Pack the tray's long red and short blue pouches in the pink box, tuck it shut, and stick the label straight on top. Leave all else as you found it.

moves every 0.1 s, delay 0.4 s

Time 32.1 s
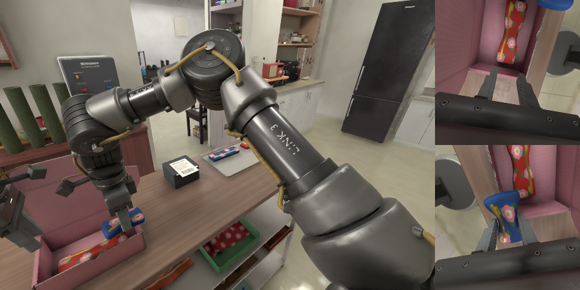C528 R431604335501600500440501580035e489515331 L392597317520597514559500419034e375517241 E462528

L454490531
L465495534
L475497527
L486498515
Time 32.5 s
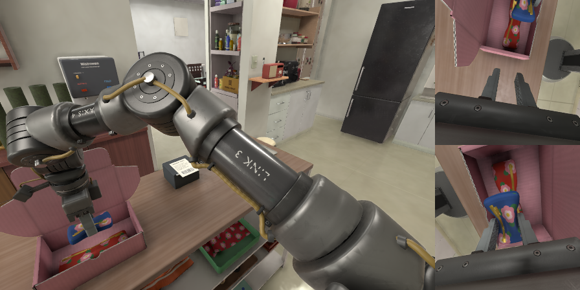C528 R414606334501600500441501581035e476521321 L374588311532592523559500419028e370518234 E462528

hold
hold
hold
hold
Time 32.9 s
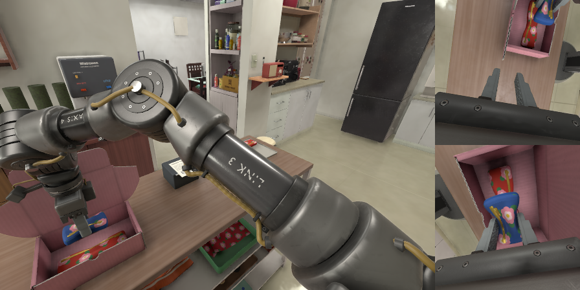C529 R413606333500600500442500581035e475521320 L361586321533592523558499419028e378522248 E462528

hold
hold
hold
R500509499
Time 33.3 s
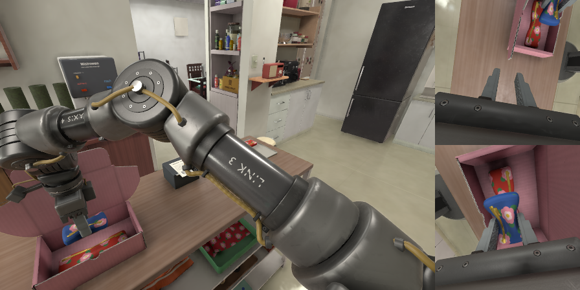C528 R413606334500600500442500581035e475522320 L360586322532592523559500419028e379522249 E462528

R501519499
R502533499
R501541499
R501539499e496527511
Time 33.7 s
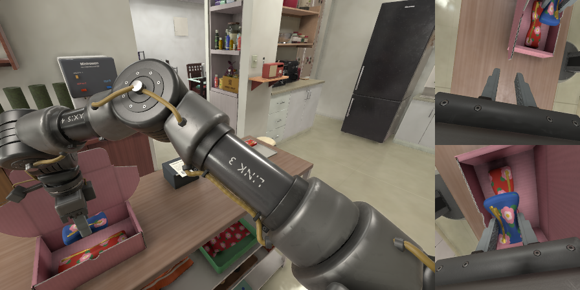C528 R413606334500600500442500581035e475522321 L360586322532592523559500419028e379522249 E462528

R501531499500500500531
R501521500
R500516500
R500509500
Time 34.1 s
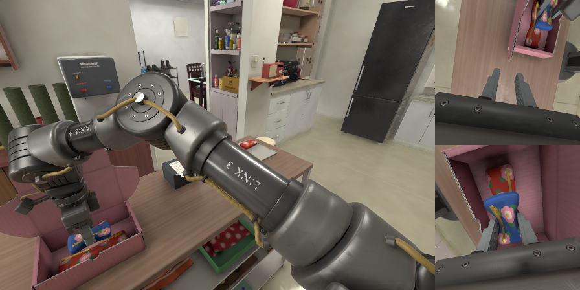C528 R413619333500600500442500581035e473530324 L360586322532592523559500419028e379522249 E462528

hold
hold
R500498499
R500489500
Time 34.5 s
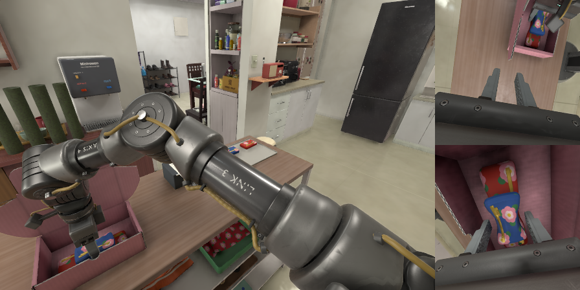C528 R413627333500600500442500581066e472535326 L360586322532592523559500419028e379522249 E462528

R501477500
R502461501
R507452503499500502491
R519453512497500504500
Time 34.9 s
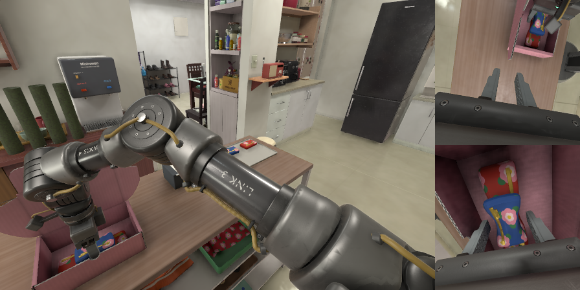C528 R413626333500600500442500581066e473535325 L360586322532592523559500419028e379522249 E462528

R531461521494500507487
R540470527493500509500
R542473529492500510492
R543474527492500510500
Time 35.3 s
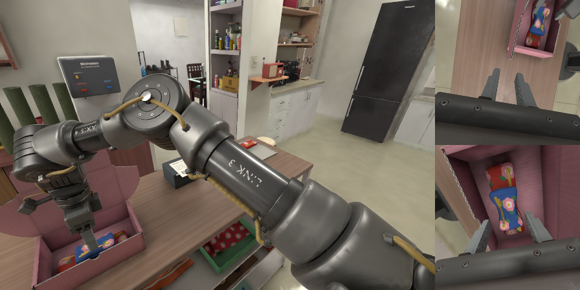C528 R416610335498600499441499581057e479524327 L360586323532592523559500419028e379522250 E462528

R542473527492500510492
R541473527493500510500
R539474530493500509495
R527476538493500508500
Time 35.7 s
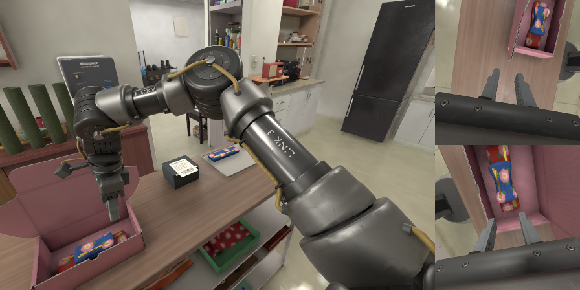C528 R431599345485598489442500581041e503517343 L360586322532592523559500419028e379522249 E462528

R513479546494500506500
R494486550497500504500
R481492548
R477496540
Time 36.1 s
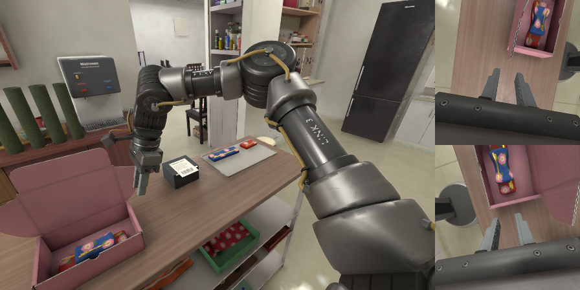C528 R445589356473594481442500581028e525516351 L360585322532592523559500419028e378522249 E462528

R481497530
R490498516
hold
hold
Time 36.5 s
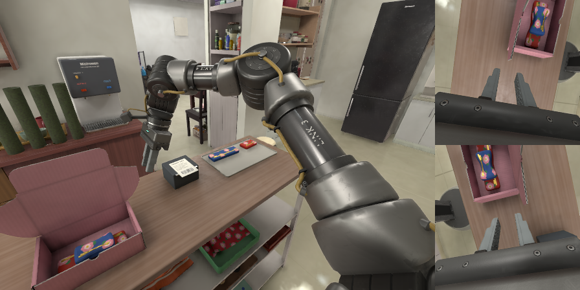C528 R441585374470593478442500581028e516517349 L360586322532592523559500419028e379522249 E462528

hold
hold
R495505497 L504506502
R490510494 L508512505
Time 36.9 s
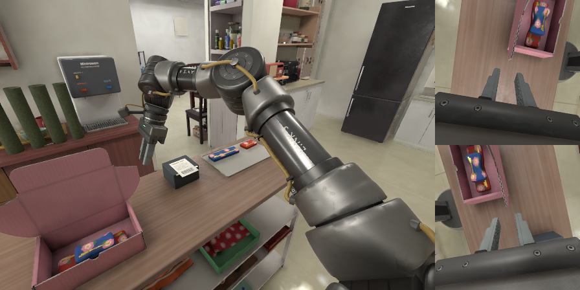C528 R439585379470593478442500581028e510518347 L360586322532592523559500419028e379522249 E462528

R486515490 L513518507
R484517489 L514520509
R484518489 L514520509
R486517490 L513518508
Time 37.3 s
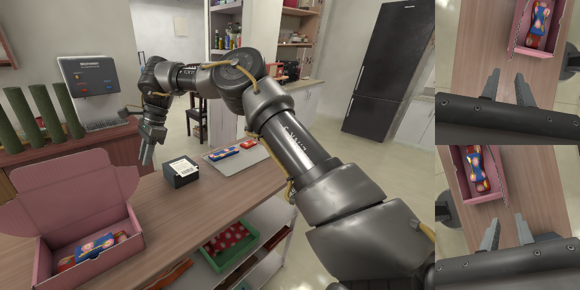C528 R437587378470593478442500581028e509519347 L361587323532592523559500419028e378523249 E462528

R490513493 L510513506
R495508496500499500472 L506507504501500500472
R498503498 L503503502
L501502500
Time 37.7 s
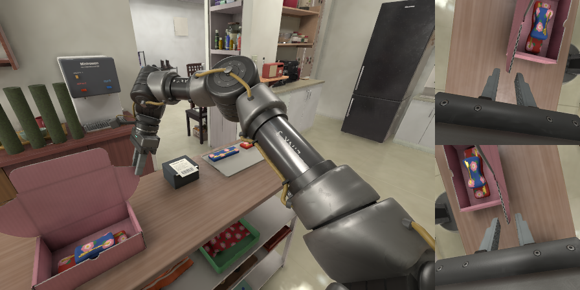C528 R431593374470593478442500581028e506523348 L367595326532592523559500419028e377526250 E462528

hold
hold
hold
hold
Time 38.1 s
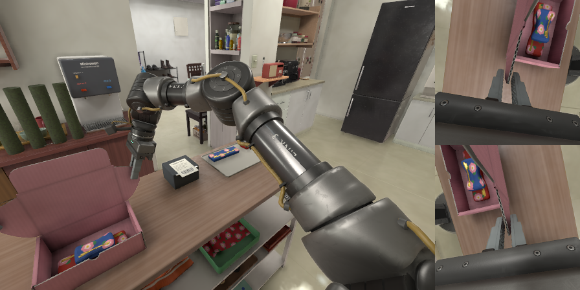C528 R430595373470593478441500581002e504524348 L368597328532592524559500419003e377528250 E462528

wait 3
R500500500500501500500 L500500500500499500500
R501500499500505500500 L501500498500495500500
R502500497500510500500 L503500496500490500500
R504500494500518500500 L506501494500483500500
R504500491499524500500 L508501492500476500500
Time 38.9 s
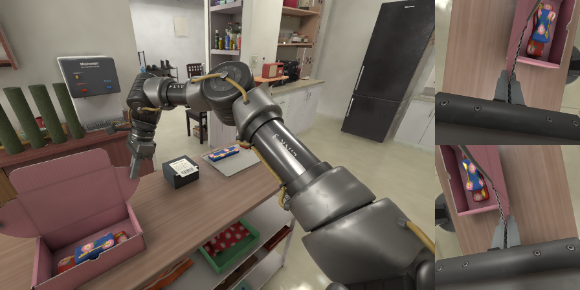C528 R430595373470593478441500581002e505524348 L368597328532592524559500419002e377528250 E462528

R504500490499528500500 L511500491500472499500
R503500489499529500500 L511500492500471499500
R502500489499530500500 L512500494500470499500
R501500489499530500500 L513500495500470499500
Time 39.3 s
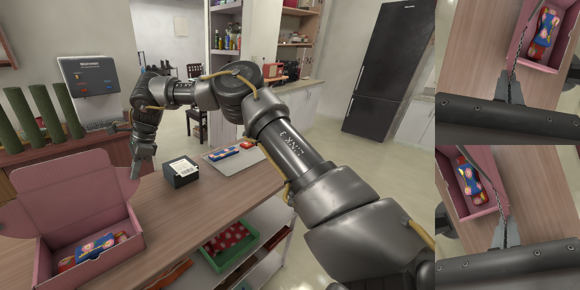C528 R431595371466593485459500591002e512524351 L370597326526592530574501433002e371527243 E462528

R500500489499530500500 L514500496500470500500
R499500489500529500500 L514500497500471500500
R497500489500529500500 L514500498500471500500
R496500489500529500500 L514500500500471500500
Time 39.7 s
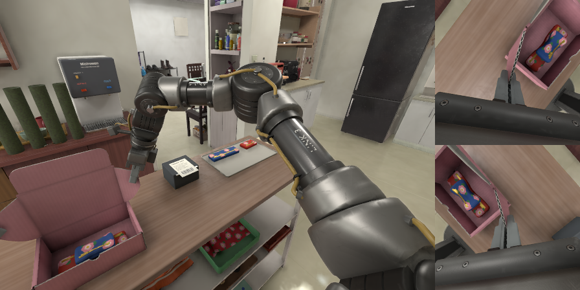C528 R432595367463593499496500600002e519525354 L374597323513592537594500466002e365528234 E462528

R495500489500530500500 L514500501500471500500
R495500490500529500500e479493489 L514500503500471500500
R494500490500529500500e476490485 L514500504500471500500e520489523
R494500491500528500500e474484481 L514500505500471500500e526483525
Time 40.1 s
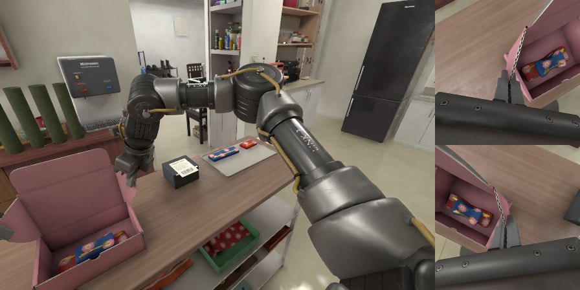C528 R431595363465593513534500594002e517525353 L379597322498592540600500504002e365528235 E462528

R494500492500526500500e474483478 L512500505499474500500e529479524
R494500494500522500500e477484479 L510500505500478500500e527482520
R496501494502516502500e484491486 L508501503502484501500e519489513
R499503494505511504500e493496493 L507503500505489504500
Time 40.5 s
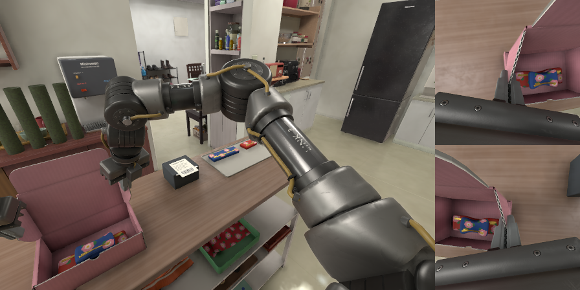C528 R429595359472593525567500574002e508521348 L385597323483591537591500541002e372524243 E462528

R504506492510505507500 L506507495510495507500
R508509490514500510500 L507510490514500511500
R510512488518498512500 L507514488517503514500
R511514487520498514500 L507516488519502515500
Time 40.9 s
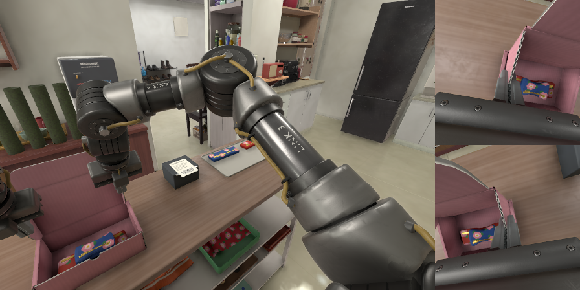C528 R428595357477591534583500556002e502517342 L388598324473590535579500562002e380519248 E462528

R510517488522498514500e476498484 L506518489520502516500e517502520
R509517490521499514500e461497473 L506519490520501516500e532502532
R507516491518499512500e454498464 L505517492516501513500e543501539
R505513494514500509500e455502463 L504513495513500510500e545504538
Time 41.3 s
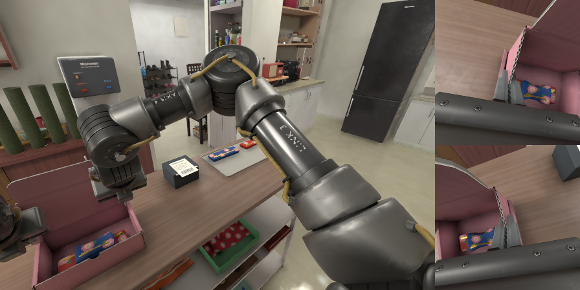C528 R431599353463577552582501557002e502518343 L390602321461575553580499561002e378522248 E462528

R502508497508500505500e469502473 L502508499507500506500e533501525
hold
hold
L500500500
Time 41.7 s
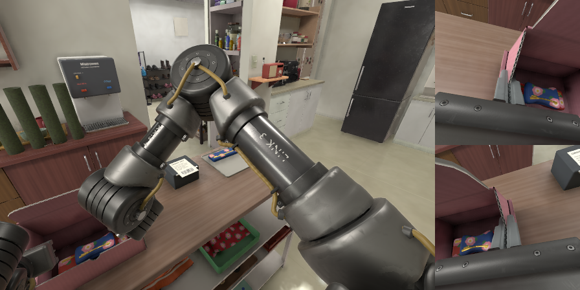C528 R434605349451555567581501559002e488517332 L392608317450552569581499559002e391523261 E462528

hold
hold
hold
R499500500500501500512
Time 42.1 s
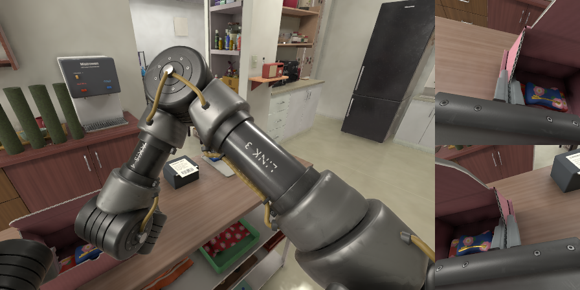C528 R434606349450552569581501559002e484518329 L393609317449550570581500559002e396523264 E462528

hold
R500500500
hold
hold
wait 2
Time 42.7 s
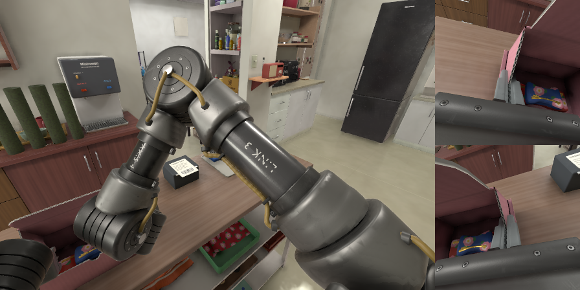C528 R434606349450552569581501558010e484518328 L393609317449550570581500559002e396523264 E462528

hold
R501498498
R506493491e495484483
R512486484500499499503e496473474
R516478481500495495500e509467480
R519474483501490491508
R519471491501482484500
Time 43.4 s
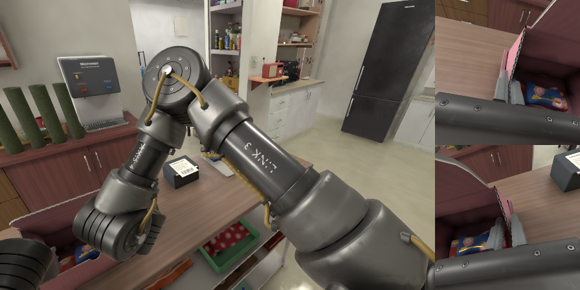C528 R434606348450552569581501558014e483516326 L393609317449550570581500559002e396523263 E462528

R519471498502476479506
R518467502502471475500
R516466501502469473511 L500500501
R501465500502468472500
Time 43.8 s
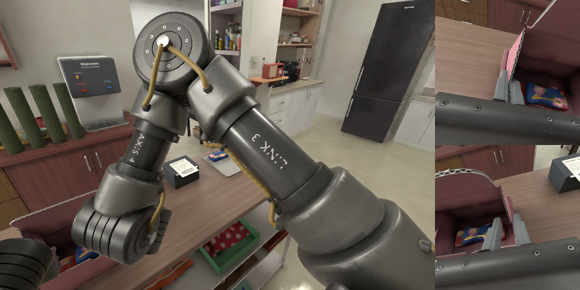C528 R440598342449555566576494565022e492504325 L393609317449550570581500559002e396523264 E462528

R485465498502467472513e534490503
R469466498502467472500
R460467498502468472511
R457470497502468472500
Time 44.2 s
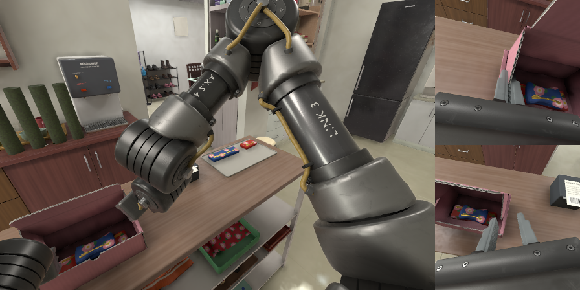C528 R446586342449571548542472586039e522498337 L392609317449550570581500559002e395523263 E462528

R457474497502469473500
R458490497502473477500
R460506498502477481500
R467515499502483486500
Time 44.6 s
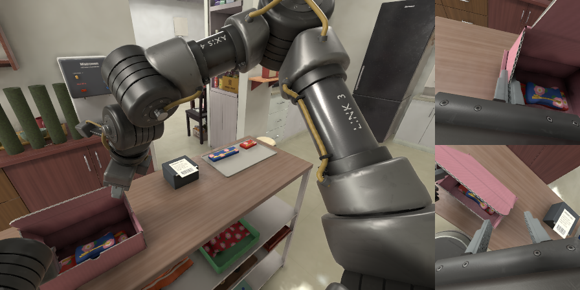C528 R435573341462587531492463593063e517494331 L392609317449550570581500559002e395523263 E462528

R477513499502489491500
R492511496501494495500
R503511492
R509514490499500499500
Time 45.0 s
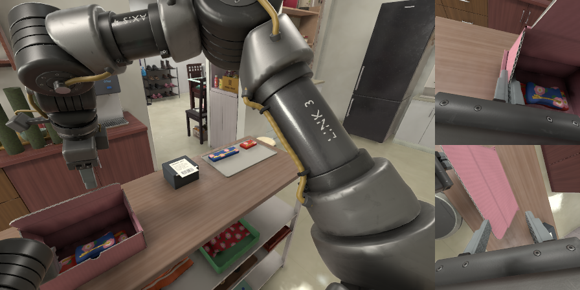C528 R420570341480595522451470582063e495496319 L392609317449550570581500559002e396523264 E462528

R509517489
R507523490498500499500
R505526492498500499500
R503529496498500498500
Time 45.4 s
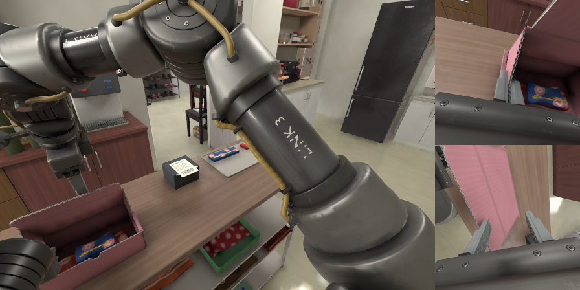C528 R417575339484596522443473578063e491498317 L393609317449550570581500559002e395523264 E462528

R500529500498500499500
R498527504498500499500
R496524506498500499500
R495521508
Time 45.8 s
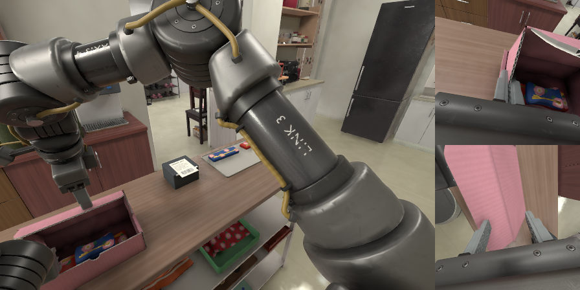C528 R419582335486597520443476578063e491501320 L392609317449550570581500559002e395523264 E462528

R493519510
R493516510
R493512510
R495507507
